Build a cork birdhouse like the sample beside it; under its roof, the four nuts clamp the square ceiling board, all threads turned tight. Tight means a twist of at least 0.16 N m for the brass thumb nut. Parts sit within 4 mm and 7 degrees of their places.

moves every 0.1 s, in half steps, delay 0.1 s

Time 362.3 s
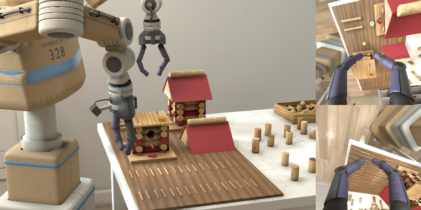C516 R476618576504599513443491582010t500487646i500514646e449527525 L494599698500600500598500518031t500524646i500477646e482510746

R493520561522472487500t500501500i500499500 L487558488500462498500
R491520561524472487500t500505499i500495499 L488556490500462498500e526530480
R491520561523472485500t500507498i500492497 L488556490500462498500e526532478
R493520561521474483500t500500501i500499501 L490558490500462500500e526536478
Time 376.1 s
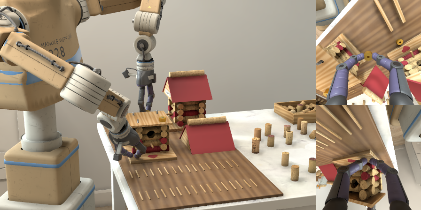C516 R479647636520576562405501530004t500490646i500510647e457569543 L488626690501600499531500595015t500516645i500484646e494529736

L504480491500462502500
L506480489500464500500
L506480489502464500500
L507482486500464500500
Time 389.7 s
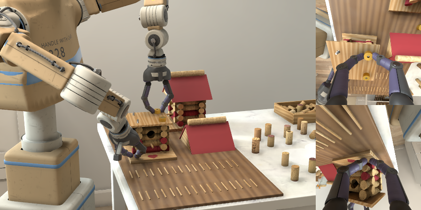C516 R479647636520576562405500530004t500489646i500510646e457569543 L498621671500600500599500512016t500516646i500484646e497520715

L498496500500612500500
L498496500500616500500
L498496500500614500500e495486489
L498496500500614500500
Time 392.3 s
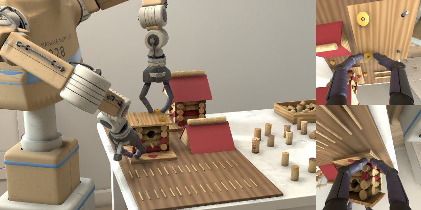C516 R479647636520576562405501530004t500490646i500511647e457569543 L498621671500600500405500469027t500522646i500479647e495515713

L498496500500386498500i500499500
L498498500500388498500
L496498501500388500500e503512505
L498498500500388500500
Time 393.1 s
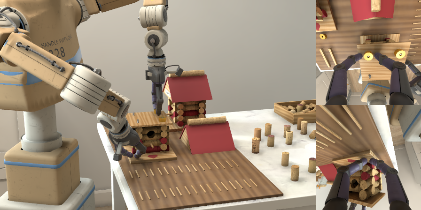C516 R479647636520576562405500530004t500489646i500510647e457569543 L498621671500600500539500408029t500523646i500478647e497521716

L498498500500390500500
L498498500500390500500
L498498500500388500500
L498498500500386500500
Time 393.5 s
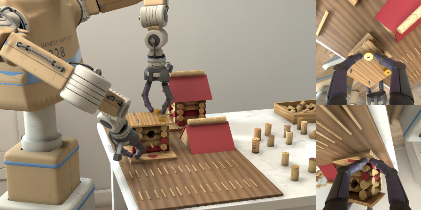C516 R479647636520576562405500530004t500489646i500510647e457569543 L498621671500600500594500466029t500523646i500478647e498524717

L498496500500388500500e502510500
L498498500500386500500
L498498498500388500500
L498498500500388500500e502512500
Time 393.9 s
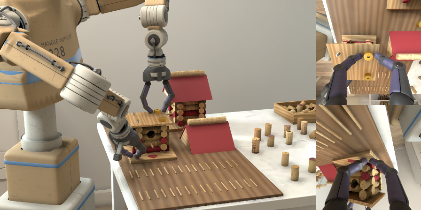C516 R479647636520576562405500530004t500489646i500510647e457569543 L498621671500600500589500546029t500523646i500478647e498526718

L498498500500390500500
L498498500500390500500
L498498500500388500500e500500498
L498498500500388500500e497486495
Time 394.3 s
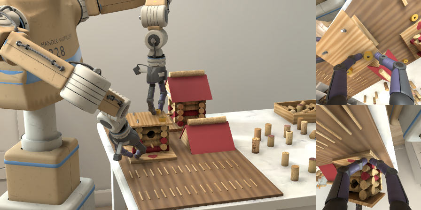C516 R479647636520576562405500530004t500489646i500510647e457569543 L498621671500600500528500596029t500523646i500478647e498528719

L498496500500386500500
L498496500500390500500
L498498500500388500500
L498498500500390500500e502506500
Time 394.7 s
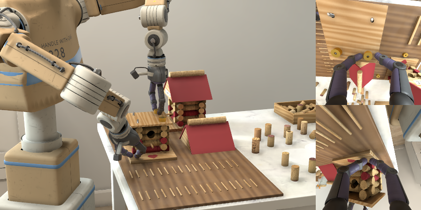C516 R479647636520576562405500530004t500489646i500510647e457569543 L498621671500600500448500585029t500523646i500478647e498528719

L498498500500394500500e499490496
L498498498500434500500
hold
hold
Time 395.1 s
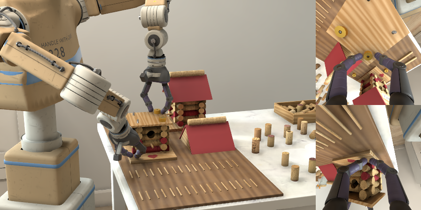C516 R479647636520576562405500530004t500489646i500510647e457569543 L498621671500600500413500549029t500523646i500478647e498527718

hold
Lt500495500i500505500
hold
L500496500t500495500i500505500
Lt500495500i500505500
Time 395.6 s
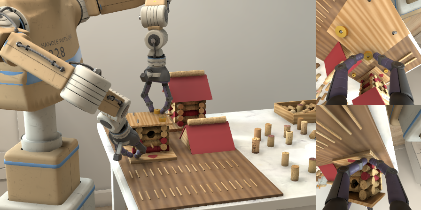C516 R479647636520576562405500530004t500489646i500510647e457569543 L498621671500600500413500550021t500519646i500481647e498527718

L498498500500502500500t500498499i500503499
L498498500500510498500t500493497i500510496
Ri500501500 L498498500500546498500t500488495i500517493
L498498498500588500500t500487495i500519492e499488494
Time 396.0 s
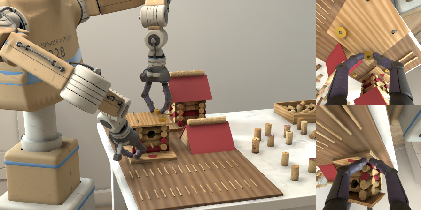C516 R479647636520576562405500530004t500489646i500510647e457569543 L498621671500600500421500561018t500518646i500483646e498527718

L498498498500610500500t500487495i500519492
L498496500500614500500
L498496500500614500500e497486495
L498498500500614500500
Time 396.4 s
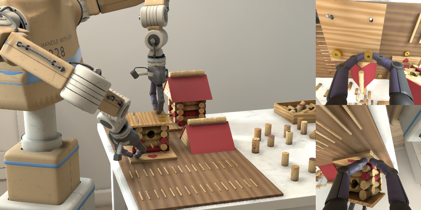C516 R479647636520576562405500530004t500490646i500510646e457569543 L498621671500600500491500600016t500517645i500484646e498524717

L498496500500610500500
L498496500500614500500
Rt500497501 L498498500500612500500e495482489
L498498500500610500500
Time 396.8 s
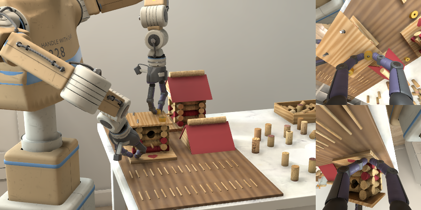C516 R479647636520576562405500530004t500490646i500510646e457569543 L498621671500600500567500574016t500517645i500484646e497521716

L498496500500610500500
L498496500500612500500
Ri500500501 L498498500500614498500
L498498500500614498500e495484489
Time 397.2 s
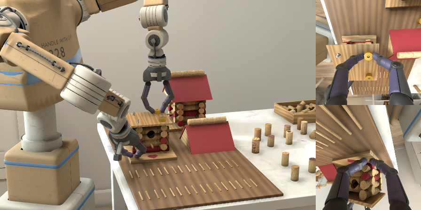C516 R479647636520576562405500530004t500489646i500510646e457569543 L498621671500600500600500501016t500517645i500484646e496519715

L498496500500614500500
L498496500500610500500
L498498500500612500500
Rt500498502 L498498500500612498500e502504500
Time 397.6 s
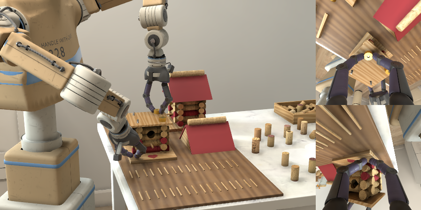C516 R479647636520576562405500530004t500489646i500509647e457569543 L498621671500600500569500428016t500517645i500484646e495516713

Ri500501501 L498498500500614498500
L498498500500612500500
Rt500498501i500501500 L498496498500612500500e500504500
L498498498500612500500
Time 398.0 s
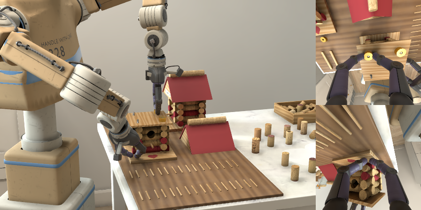C516 R479647636520576562405500530003t500489646i500510647e457569543 L498621671500600500492500400016t500517645i500484646e496517713

L498498500500612500500
Ri500501500 L498496500500614500500e502504500
L498498500500612500500
L498498500500612500500
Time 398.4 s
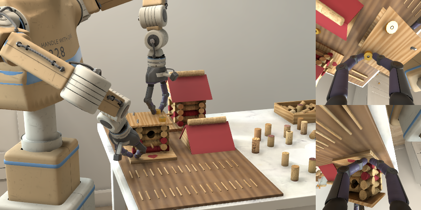C516 R479647636520576562405500530004t500490646i500510646e457569543 L498621671500600500422500438016t500517645i500484646e496517713

L498496498500614500500
L498498498500606500500
L498498500500566500500
L498496500500526500500
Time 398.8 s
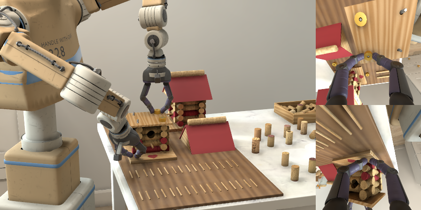C516 R479647636520576562405500530004t500490646i500510646e457569543 L498621671500600500400500502016t500517645i500484646e495515712

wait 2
Lt500491497i500514495
L498498500t500497499i500505499
L498498500500496500500t500501500i500499500
L498498500500486500500t500503500i500497500
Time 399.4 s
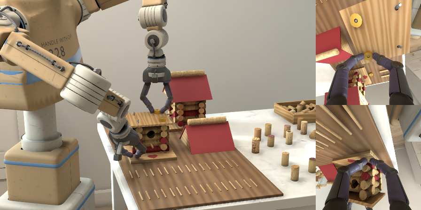C516 R479647636520576562405500530004t500490646i500510646e457569543 L498621671500600500400500503016t500517645i500484646e495515712

Rt500497502 L498498500500450500500t500505500i500495500
L498498500500412500500
Ri500500501 L498498500500390498500i500497500
L498498500500388498500t500502500i500498500
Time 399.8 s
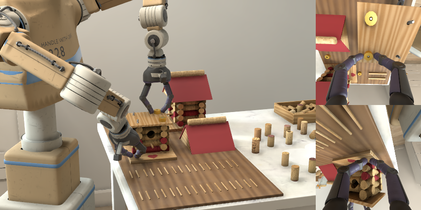C516 R479647636520576562405501530004t500490646i500510647e457569543 L498621671500600500413500450025t500521645i500479646e496517714

L498498500500388500500e504510507
L498498500500386500500i500499500
Rt500497501 L498498500500388500500
Ri500501500 L498498500500388500500
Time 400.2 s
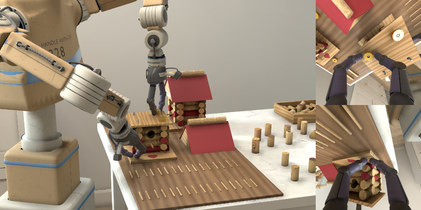C516 R479647636520576562405500530003t500490646i500510647e457569543 L498621671500600500477500403028t500523646i500478646e497520715

L498498500500386500500
L498498500500388500500e502510502
L498498500500388500500
L498498500500388500500
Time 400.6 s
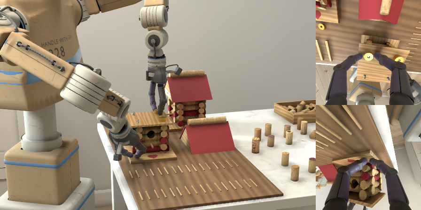C516 R479647636520576562405500530004t500490646i500510647e457569543 L498621671500600500556500417028t500523646i500478646e497523717

L498498500500386500500
L498498500500386500500e502512500
L498498500500388500500
L498498500500388500500
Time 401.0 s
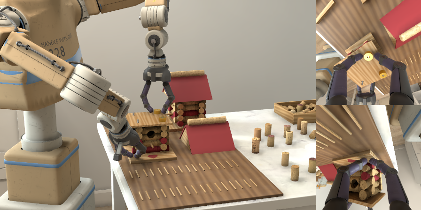C516 R479647636520576562405500530004t500490646i500510647e457569543 L498621671500600500599500486028t500523646i500478646e498525718

L498498500500390500500
L498498500500388500500e500508500
L498498500500388500500
L498498498500388500500
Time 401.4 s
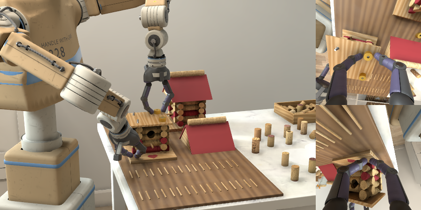C516 R479647636520576562405500530004t500489646i500510647e457569543 L498621671500600500578500563028t500523646i500478646e498528719

Ri500501500 L498498500500388500500e501498494
L498498500500388500500
L498498500500388500500e500500498
L496498501500386500500
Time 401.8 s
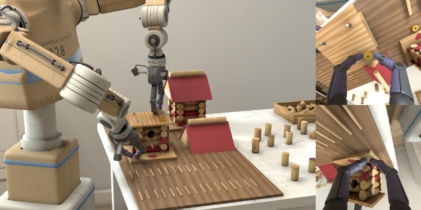C516 R479647636520576562405500530004t500490646i500510646e457569543 L498621671500600500506500600028t500523645i500478646e498528719

L498496500500388500500t500500501e499496496
L498498500500388500500e499492496
L498498500500390500500
L498498498500396500500
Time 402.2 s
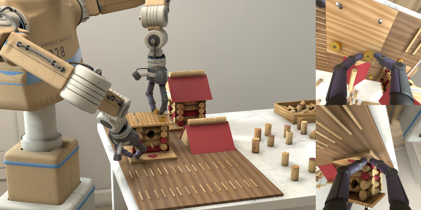C516 R479647636520576562405500530004t500490646i500510646e457569543 L498621671500600500431500572028t500523646i500478646e498527719

L498498498500432500500
L498498500
hold
Ri500500501
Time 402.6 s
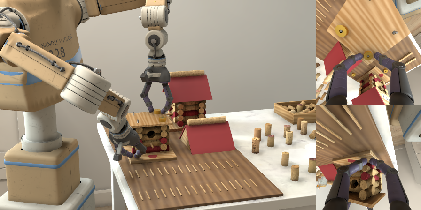C516 R479647636520576562405500530004t500490646i500510646e457569543 L498621671500600500413500549028t500523646i500478646e498529719

Lt500494500i500504501
hold
Li500505500
Lt500497500i500506500
Lt500498499i500502499
L498498498500502500500t500493498i500509497
L498500498500510500500t500488495i500516493
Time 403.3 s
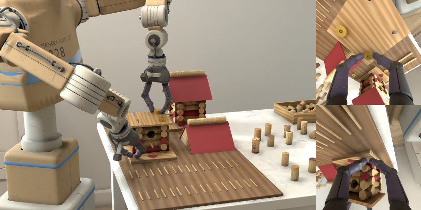C516 R479647636520576562405500530004t500489646i500510647e457569543 L498621671500600500413500549020t500518647i500482647e498529719

L498498500500546500500t500485494i500520492
Ri500501500 L498498500498586498500e497488497
L498498498498606498500
L498498498500608500500
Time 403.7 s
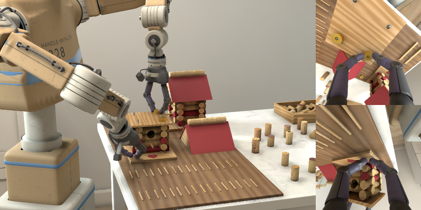C516 R479647636520576562405500530004t500489646i500510647e457569543 L498621671500600500441500581017t500517646i500483646e498527719

L498498500500612500500
L498498500500612500500e496484493
L498498498500610500500
L498498498500608500500
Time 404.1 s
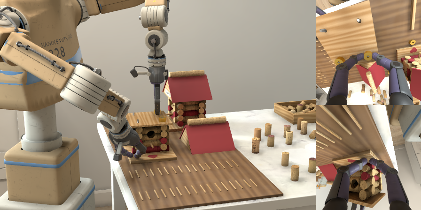C516 R479647636520576562405500530004t500489646i500510646e457569543 L498621671500600500518500598017t500517646i500483646e498524717

L498498500500610500500
L498498500500612500500
Ri500501501 L498498500500610498500e498488490
L498498500500608498500
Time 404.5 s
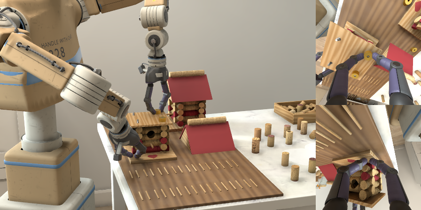C516 R479647636520576562405500530004t500490646i500510646e457569543 L498621671500600500584500554017t500517646i500483646e497522716

L496498501500610500500
Rt500498502 L496498501500610500500e496488491
L498498500500610500500
L498498500500610500500
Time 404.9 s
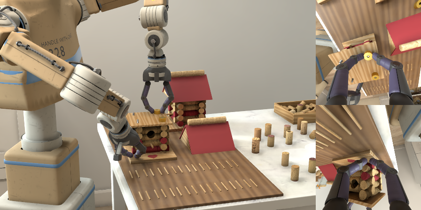C516 R479647636520576562405500530004t500490646i500510647e457569543 L498621671500600500597500477017t500517646i500483646e496519715

Ri500501500 L498498500500608500500
L498498500500610498500e495486489
Rt500497501 L498498500500610498500
L498498502500608500500e500502500
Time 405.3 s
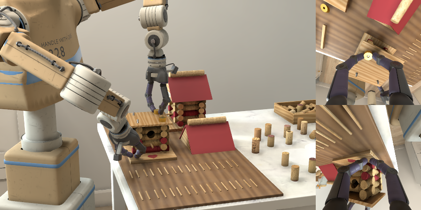C516 R479647636520576562405500530004t500490646i500511647e457569543 L498621671500600500550500413017t500517646i500483646e496516713

L498500502500608500500
L498500500500610500500
Rt500497501 L498500500500610500500e502502500
L498500500500612500500
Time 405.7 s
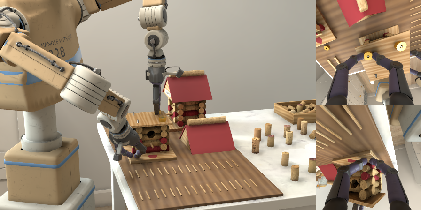C516 R479647636520576562405500530004t500490646i500510647e457569543 L498621671500600500473500404017t500517646i500483646e496517713

Ri500500501 L498500500500612500500
Ri500500501 L498500500500612498500
L498500500500610500500
Ri500501500 L498500500500600500500
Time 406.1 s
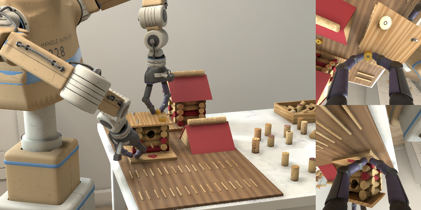C516 R479647636520576562405500530004t500489646i500510647e457569543 L498621671500600500411500454017t500516646i500483646e495515712

L500500500500566500500
L498500500500526500500
hold
hold
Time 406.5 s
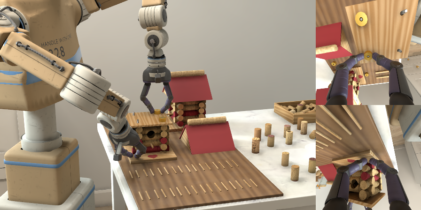C516 R479647636520576562405500530004t500489646i500510646e457569543 L498621671500600500400500492017t500516646i500483646e495514712

Lt500490496i500515494
Rt500497502 L498500500500498500500t500497499i500505499
L498500500500494500500t500501500i500499500
L498500500500486500500t500503500i500497500
L498500500500450498500t500505500i500495500
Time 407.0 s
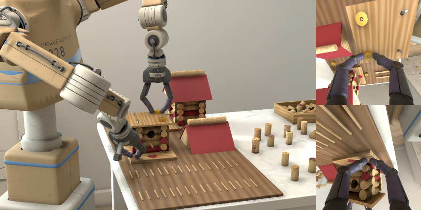C516 R479647636520576562405500530004t500490646i500510646e457569543 L498621671500600500401500487020t500518646i500482646e495514712

L498500500500412498500t500504500
L498500500500392500500i500496500
L498500500500390500500t500502500
L498500500500388500500t500502500i500498500
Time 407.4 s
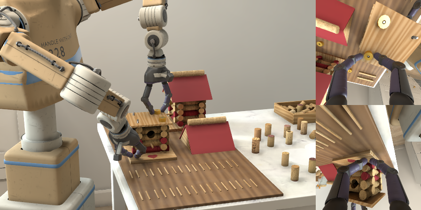C516 R479647636520576562405500530004t500490646i500510646e457569543 L498621671500600500432500427027t500522646i500478646e496517714

Ri500500501 L498500500500388500500e503512505
L498498500500388500500i500498501
L498498498500386500500
L498500500500388500500t500499500i500502500
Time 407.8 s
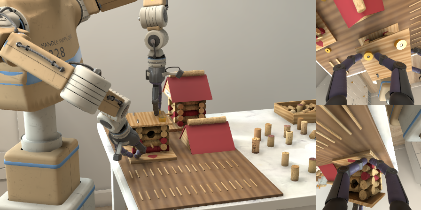C516 R479647636520576562405500530004t500489646i500510647e457569543 L498621671500600500508500400030t500523646i500477646e497520715

L498500500500390500500t500495499i500508498
L498500500500390500500t500500501i500500501e502508502
L498498500500390498500i500498501
Ri500501500 L498498500500392500500i500496501
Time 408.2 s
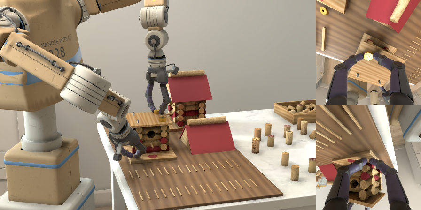C516 R479647636520576562405500530004t500489646i500510647e457569543 L498621671500600500578500437025t500522646i500480646e497522716

L498500500500392500500i500496501
L498500500500392500500t500501500
Rt500497501 L496500501500392500500
L498500500500390500500e502510500
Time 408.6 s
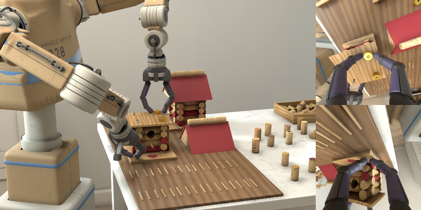C516 R479647636520576562405500530004t500490646i500510647e457569543 L498621671500600500599500512028t500523646i500478646e498526718

L498500500500390500500i500497501
L498500498500388500500
L498500498500390500500
L500500500500392500500
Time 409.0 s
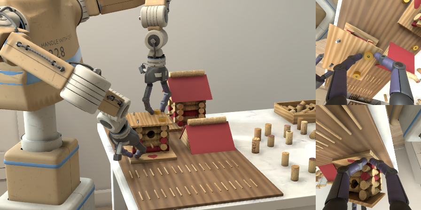C516 R479647636520576562405500530004t500489646i500510647e457569543 L498621671500600500560500580029t500523646i500477647e498528719

L498500500500390500500e499494496
L498500500500390500500
L498500500500392500500e500500498
L500500500500392500500i500499500
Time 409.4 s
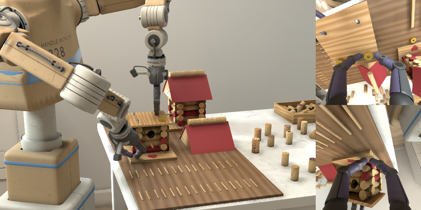C516 R479647636520576562405500530004t500489646i500510647e457569543 L498621671500600500483500599030t500523646i500477647e498528719

L498500500500392500500e502510500
L498500500500388500500e499494496
L498500500500398500500
Rt500498502 L498500500500438500500
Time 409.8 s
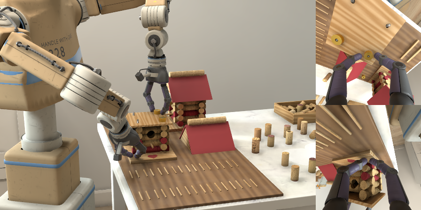C516 R479647636520576562405500530004t500489646i500510646e457569543 L498621671500600500419500558030t500523646i500476647e498527718

L498500500500476500500t500501500i500500501
hold
Li500501500
Rt500497501 Lt500495500i500505500
Li500506500
